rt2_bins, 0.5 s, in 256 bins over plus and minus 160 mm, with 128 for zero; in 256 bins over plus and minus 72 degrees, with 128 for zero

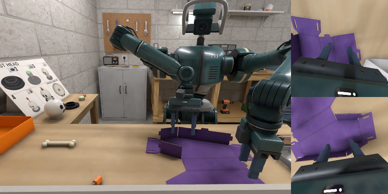R 439 -89 55, 33 2 -94, -1 -100 -2, 60. L 561 82 39, -5 0 -100, 100 -2 -5, 51. Base. Camera 938 -144 341, -94 -16 -31, -18 98 2

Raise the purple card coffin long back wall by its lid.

0 128 128 97 127 127 134 115 155 131 113 129 130 176 138 128 128 128
